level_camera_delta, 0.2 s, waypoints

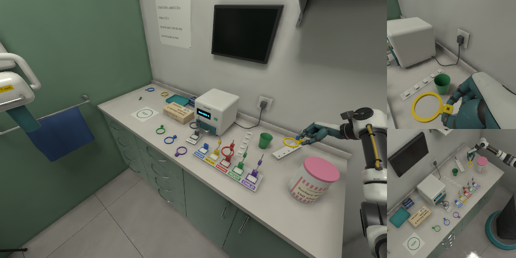R 477 468 490, -54 84 3, 9 2 100, 4, tips 16 32 124, 16 60 126, 7 44 66, -10 42 60, -21 40 54. Base. Camera 669, 0 63 77, 100 0 0

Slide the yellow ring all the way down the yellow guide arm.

R499500500500500500496t501505499i500495499m500500501r500500500l500500500 B524503518
